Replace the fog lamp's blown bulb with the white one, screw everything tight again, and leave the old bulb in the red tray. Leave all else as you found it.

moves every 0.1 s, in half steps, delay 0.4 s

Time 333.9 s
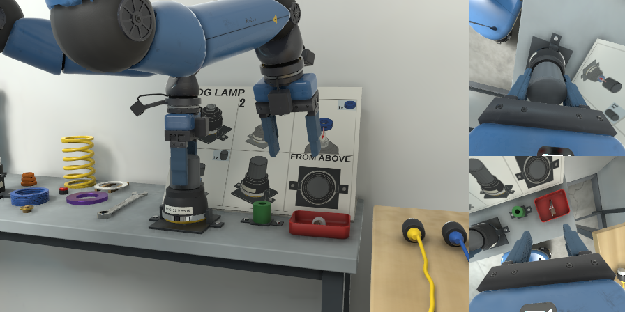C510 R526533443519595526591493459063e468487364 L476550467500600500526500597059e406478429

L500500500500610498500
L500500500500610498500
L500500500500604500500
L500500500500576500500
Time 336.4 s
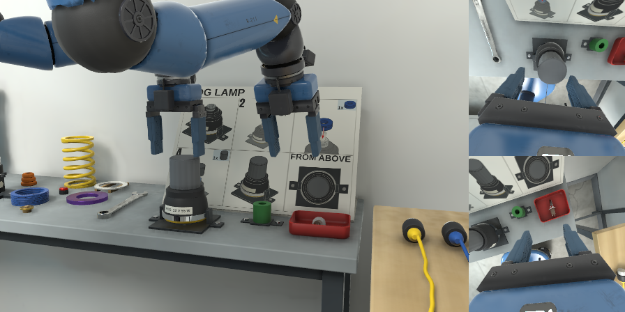C510 R526533443519595526591493459063e468487364 L471536465504600502591497458084e400482426

L438488475509498485500
L461492485505498490500
L482498493
hold
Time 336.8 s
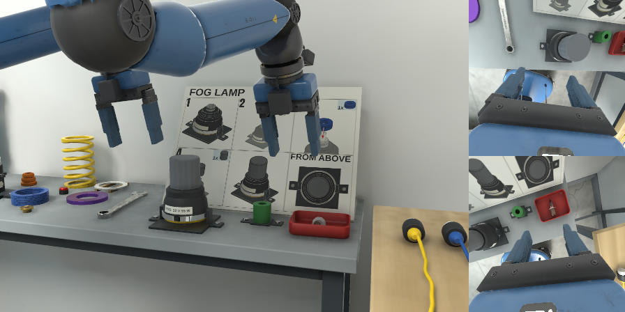C510 R526533443519595526591493459063e468487364 L452530457519597512591487460084e376490413

hold
L498500500
hold
hold
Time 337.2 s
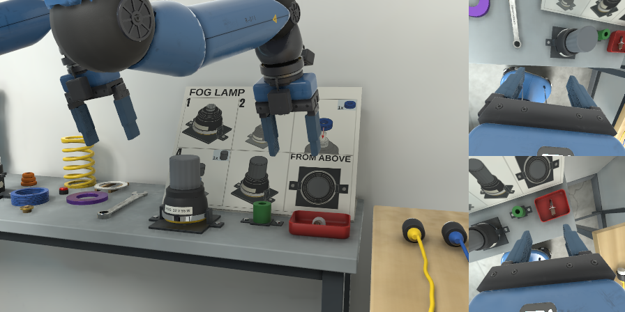C510 R526532443519595526591493459063e468487364 L445529454525596515590482460084e363490406

hold
hold
hold
hold
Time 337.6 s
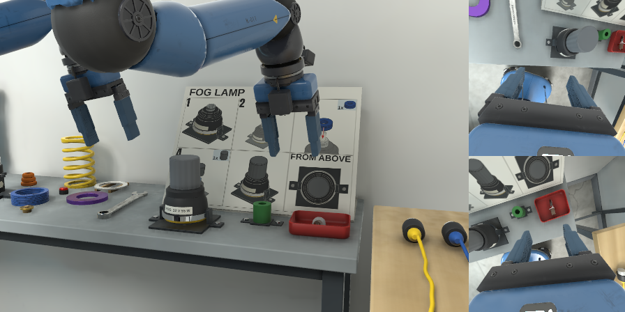C510 R526533443519595526591493459063e468487364 L444529455525596515590483460084e363490406

hold
hold
hold
hold
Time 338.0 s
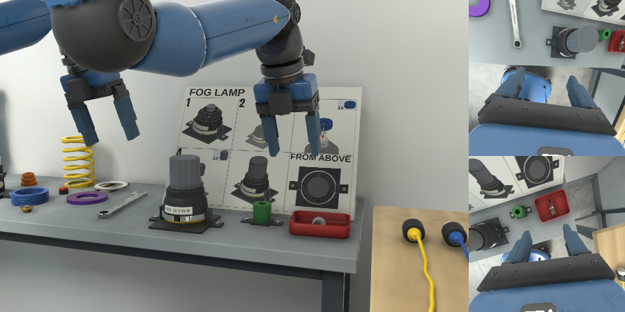C510 R526533443519595526591493459063e468487364 L444529454525596515590483460084e363490406

hold
hold
hold
hold
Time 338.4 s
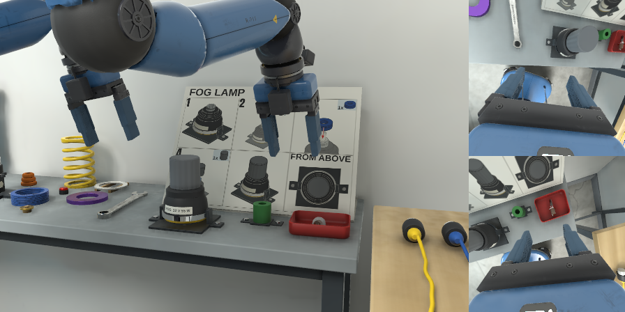C510 R526533443519595526591493459063e468487364 L444529454525596515590483460084e363490406

done
